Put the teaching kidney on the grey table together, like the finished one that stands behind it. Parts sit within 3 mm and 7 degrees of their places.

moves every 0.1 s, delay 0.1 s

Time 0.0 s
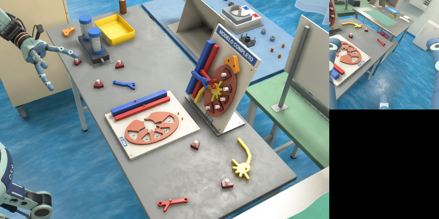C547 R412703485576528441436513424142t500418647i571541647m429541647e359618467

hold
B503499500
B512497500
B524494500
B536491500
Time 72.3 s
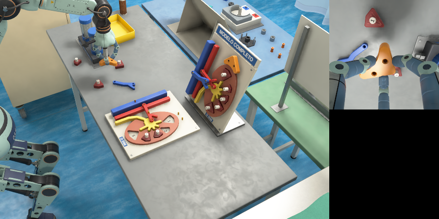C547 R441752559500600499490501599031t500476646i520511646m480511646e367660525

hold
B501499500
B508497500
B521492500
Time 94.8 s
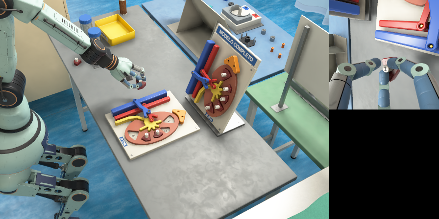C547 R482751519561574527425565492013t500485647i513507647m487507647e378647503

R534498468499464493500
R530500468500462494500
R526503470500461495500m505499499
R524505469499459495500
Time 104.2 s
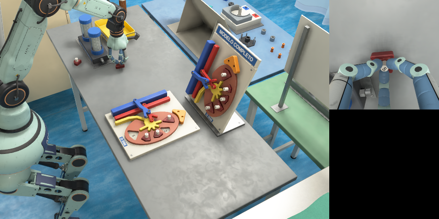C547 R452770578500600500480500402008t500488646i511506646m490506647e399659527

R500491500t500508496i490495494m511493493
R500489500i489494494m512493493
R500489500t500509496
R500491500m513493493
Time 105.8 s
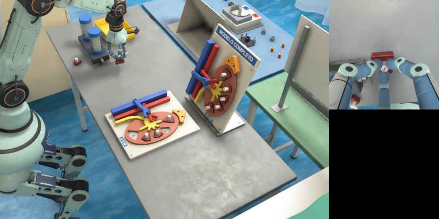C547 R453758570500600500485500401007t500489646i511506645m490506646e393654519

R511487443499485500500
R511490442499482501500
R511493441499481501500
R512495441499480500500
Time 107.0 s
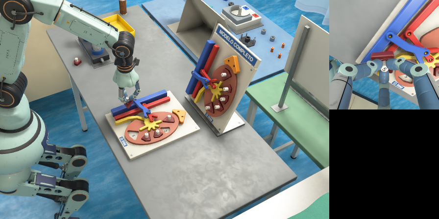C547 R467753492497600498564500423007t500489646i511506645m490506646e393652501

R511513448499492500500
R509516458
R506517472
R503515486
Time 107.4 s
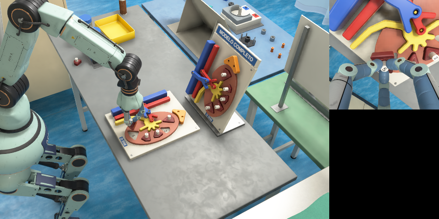C547 R471758472497600498571501430007t500489646i511506645m490506646e399655496

R501510496
R500505499
hold
hold
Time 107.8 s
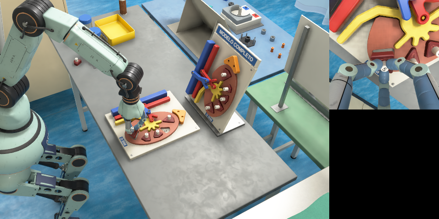C547 R472763469497600497571500430007t500489646i511506645m490506646e402657495

hold
R501501501499498500500
R502502501499497500500
R501504501
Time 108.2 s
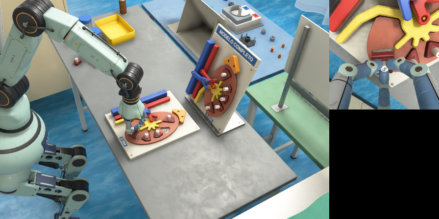C547 R472763469497600496573500431007t500489646i511506645m490506646e402657495

R501506501
R500507500
R500506500
R500504500i487492493m516491490
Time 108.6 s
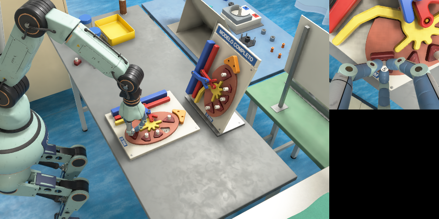C547 R472766469497600496573500432007t500489646i511506645m490506646e403657494

R500502500
R500501500
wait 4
R500501500
hold
hold
Rt500505497i493496496m508495495
Rt500499500i499500500m501500500
Rt500498500i502501500m498501500
Rt500496500i504502500m497502500
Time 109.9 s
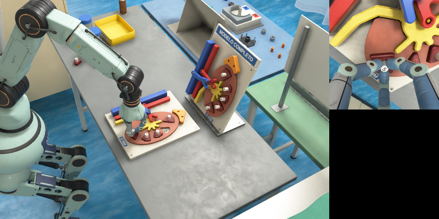C547 R472766469497600496573500432009t500488646i511506646m489506646e404658494

Rt500493500i506504500m493504500
Rt500493500i506504500m493504500
Rt500495501i504503501m495503501
Rm498501500
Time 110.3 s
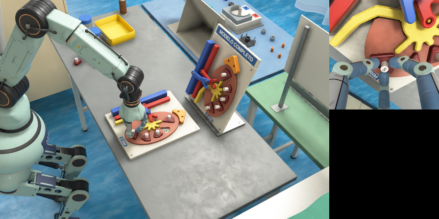C547 R472767469497600496573500432023t500480646i517510646m483510646e404658494

R500497500
R500492500
R498483502
R495473507499500499500
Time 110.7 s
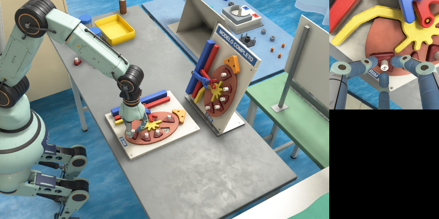C547 R472764469497600496573500432026t500479647i519511647m482510646e402656495

R489468517499500495500
R480467530500500491500
R473472538500500487500
R471478542501500484500
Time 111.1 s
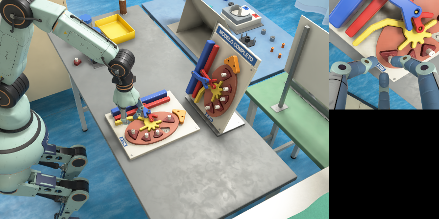C547 R466751479508600495573491432026t500479647i518511647m482510646e382648502

R470483544503500482500
R468486546504500481500
R467489547506500482500
R467492548508499484500
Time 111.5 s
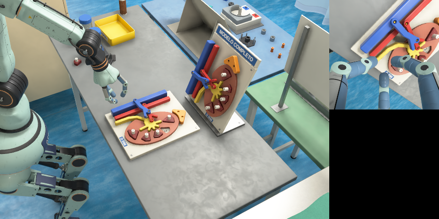C547 R455744496531595498568476431026t500479647i518511647m482510646e359644504

R468495548509499489500
R467496550510499495500
R467498552510498500500
R467500553510498503500
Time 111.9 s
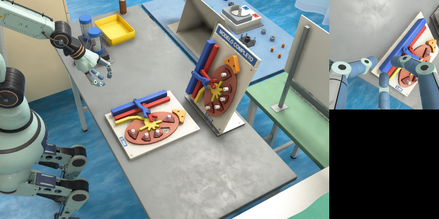C547 R441741518548587509564472429026t500479647i518511647m482510646e336646494

R467502553508498508500
R468504553505498513500
R469507554502498517500
R469509554498499519500
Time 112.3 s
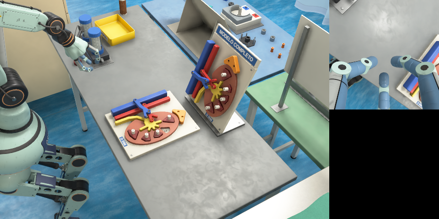C547 R425742544537591520568488428026t500479647i518511647m482510646e347646479

R470512553494499520500
R471515551491499519500
R472519548490500516500
R473523546491500512500
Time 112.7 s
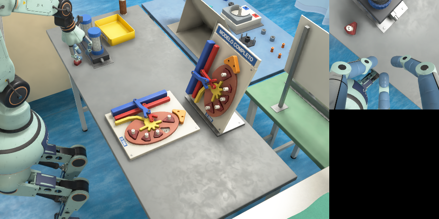C547 R411748566511599510570499429026t500479647i518511647m482510646e369645496

R477527540493500509500
R482529530495500505500
R489527519498500503500
R495520509
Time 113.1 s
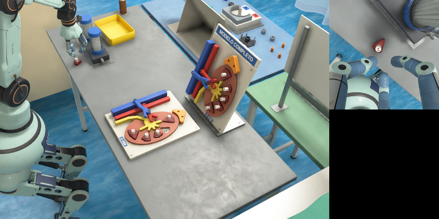C547 R402759581501600500570499428026t500479647i518511647m482510646e378648514

R499511503
R500505501500500500500
hold
R500500500
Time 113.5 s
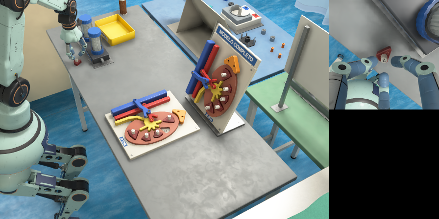C547 R401764583500600500570500428026t500479647i518511647m482510646e379648517

hold
hold
R501503501
R501507502
R501511501
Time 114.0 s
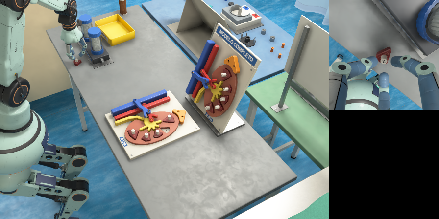C547 R401765583500600500570500428026t500479647i518511647m482510646e379649518

R500513500
R500511500
R500507500t500505500i496497500m504498500
hold
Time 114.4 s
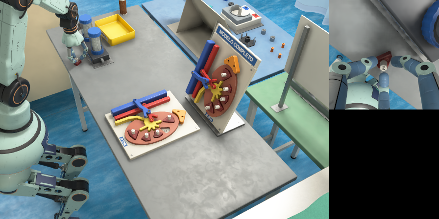C547 R401769583500600500570500428025t500480647i518510647m482510646e381650520

Rt500505500i495497500
Rt500505500i495497500m504498500
Rt500505500i495498500m504498500
Rt500503500m504498500
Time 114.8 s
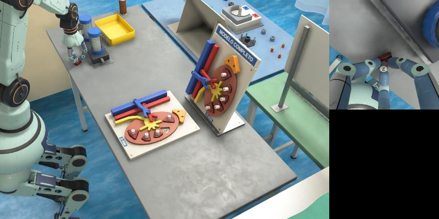C547 R401770583500600500570500428012t500487647i512507647m487508647e381650520

Rt500504498i494497497m505497498
Rt500507496i490494494m509494494
Rt500508496m509494494
R500497500
